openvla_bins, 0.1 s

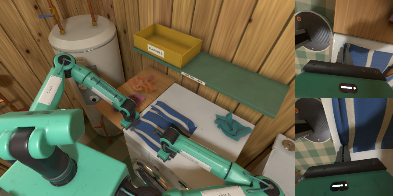R 101 318 897, 1 68 73, 65 -56 51, 3. L -93 186 1022, 4 66 75, 65 -59 48, 5. Base. Camera 899, -3 -66 -75

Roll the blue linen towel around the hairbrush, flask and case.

128 128 128 128 128 128 13 128 128 129 128 128 128 16 128 128 128
